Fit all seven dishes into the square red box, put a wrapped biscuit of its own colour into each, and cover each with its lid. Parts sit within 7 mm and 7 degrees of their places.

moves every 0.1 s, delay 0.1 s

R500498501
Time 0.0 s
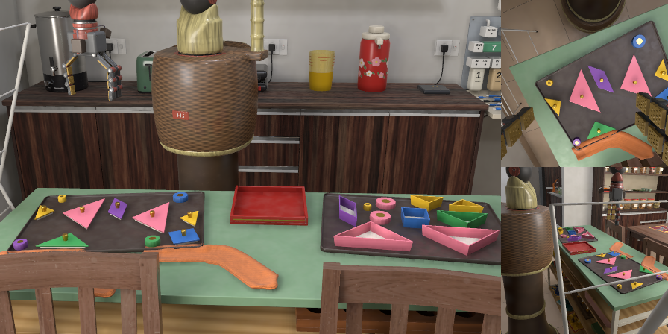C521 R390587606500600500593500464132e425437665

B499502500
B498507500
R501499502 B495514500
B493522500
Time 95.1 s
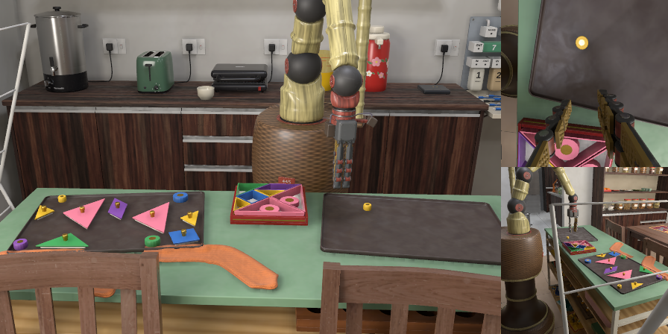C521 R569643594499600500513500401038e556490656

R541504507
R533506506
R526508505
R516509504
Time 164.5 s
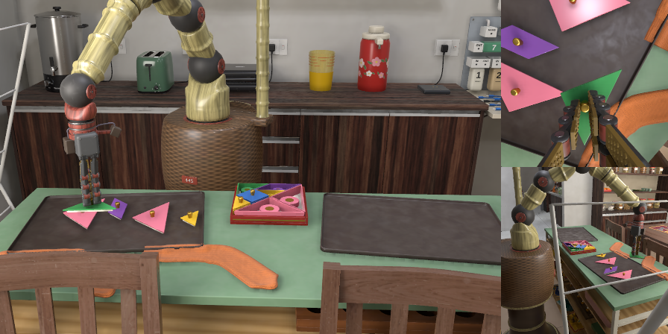C521 R399640558499600499552499415011e431511640

R555498535501489499500
R555499536501488499500
R555499536501488499500
R554499536500489499500
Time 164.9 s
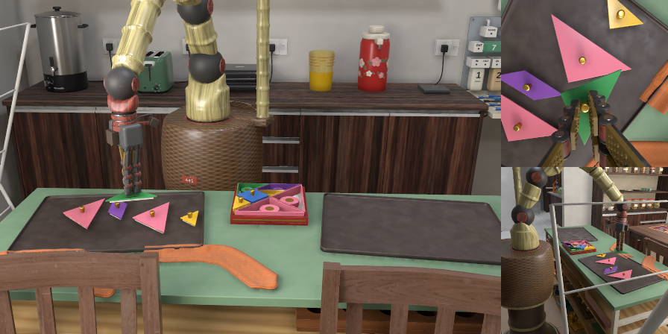C521 R422639572499600499565500424011e443501650

R554499536500489499500
R554499536501489499500
R555498535501489499500
R555499535501489499500
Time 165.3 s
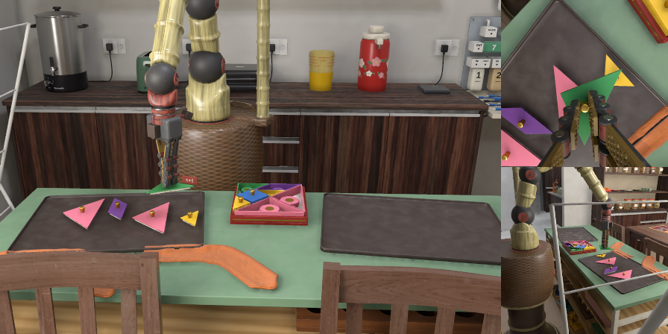C521 R445639587499600499577500436011e454494659

R554499536500488499500
R554499536500488499500
R554499536501489498500
R552500534501490498500
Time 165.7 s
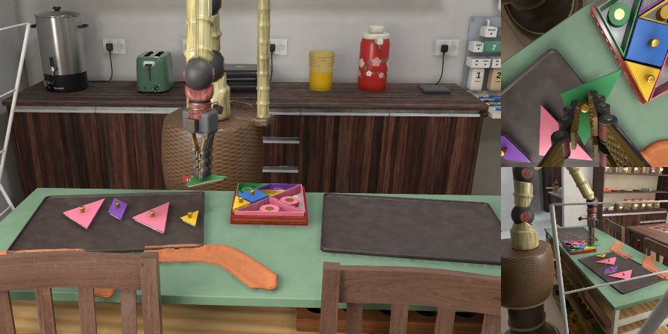C521 R468639601499600499586500449011e463489669

R549502532501491499500
R544505529500494499500
R538509524500497499500
R527514519
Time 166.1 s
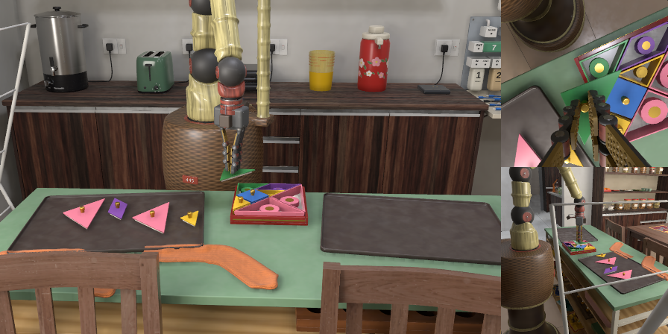C521 R490641615499600499592500460011e473488676

R518516512501499499500
R509516507
R503512502
R500506501
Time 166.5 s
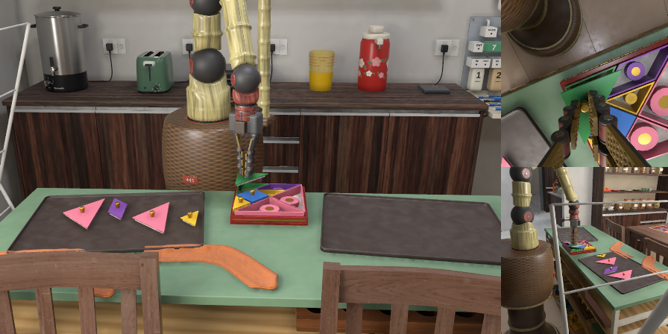C521 R497648619500600500592500461011e477491672

hold
hold
hold
hold
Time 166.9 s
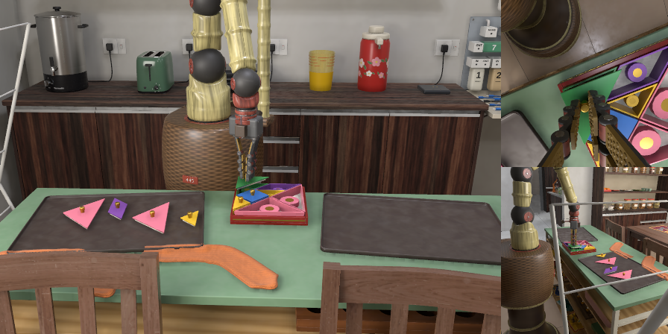C521 R497649619500600500592500461011e477491671

R500503502499499500500
R500507503
R500508503500499500500
R499506500
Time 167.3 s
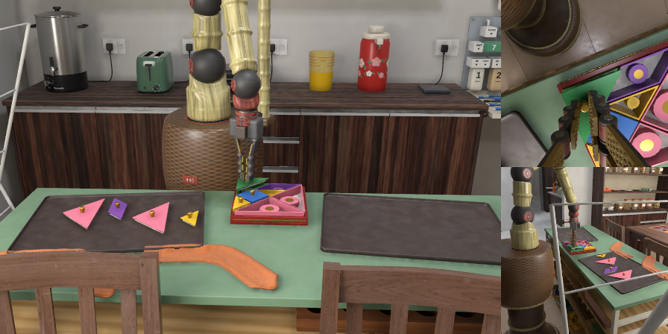C521 R497651620500600499593500462011e478492670

R499505499
R499504501
R500502502
hold
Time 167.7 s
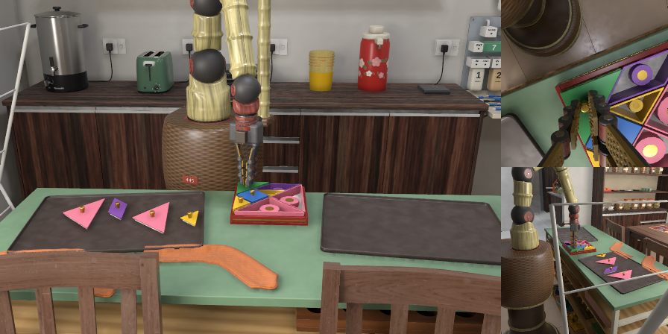C521 R497654619500600500593500462011e478494668

hold
hold
R499499501500500500511
hold
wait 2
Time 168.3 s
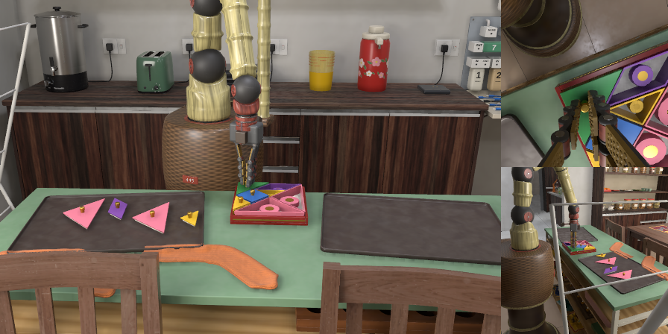C521 R497654620500600499593500463011e478494668

hold
hold
hold
hold
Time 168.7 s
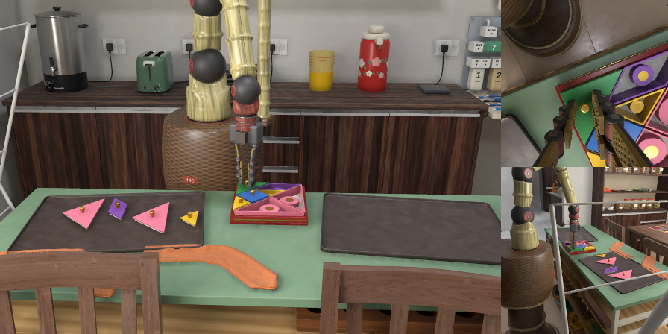C521 R497654619500600500593500462022e478494668

R499492501
R498481501
R490474496499500499508
R477475487
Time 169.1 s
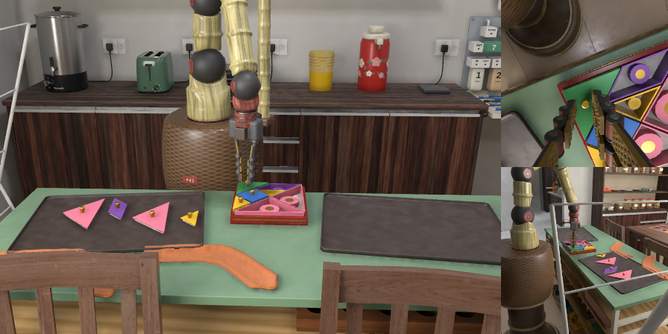C521 R495648619501600499593499463022e476491672

R462481478
R452488471
R447493469501500501500
R445496469
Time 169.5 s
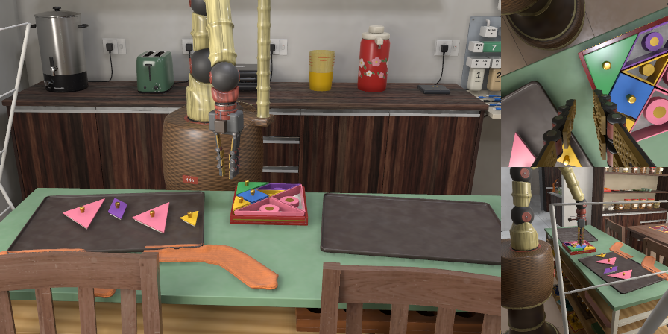C521 R477643608502600499593498463031e467490670

R444497469
R444499469
R445500469
R447501470
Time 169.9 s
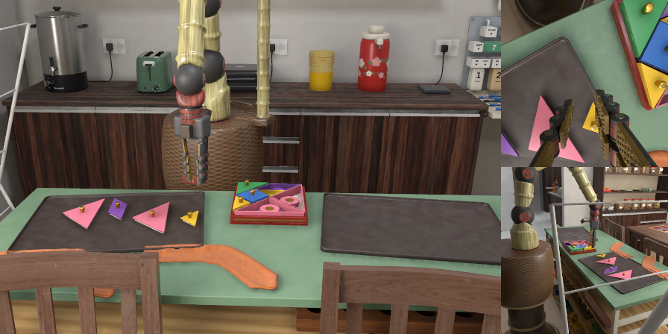C521 R455643594501600500593499463030e457493662

R452502473
R458503476
R465505480
R471507485
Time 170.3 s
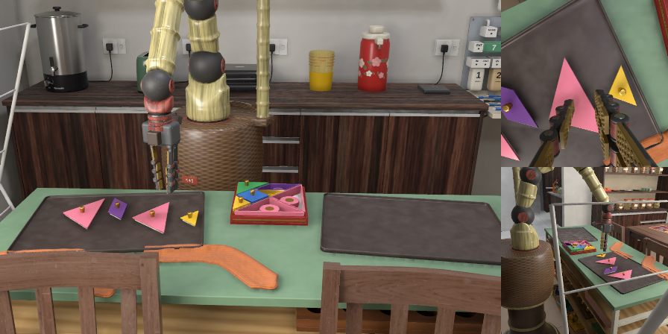C521 R438644585501600500593499462030e451497656

R479509490
R487509494
R494506497
R498502500e497502488
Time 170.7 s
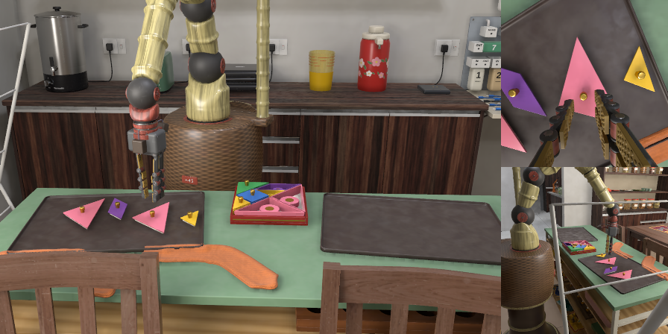C521 R431648580501600500593499463030e446502650

Re498500490
R500499502500500500500
hold
R499504501
